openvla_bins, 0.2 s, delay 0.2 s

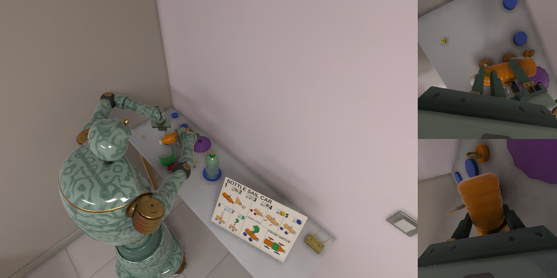R -205 -23 1548, -42 -9 90, 29 93 22, 64. L -288 -65 1469, -2 33 94, 100 -4 3, 14. Base. Camera 1230, 0 -65 -76

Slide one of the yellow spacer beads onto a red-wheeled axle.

128 128 128 128 128 128 143 128 129 132 128 128 128 27 128 128 128
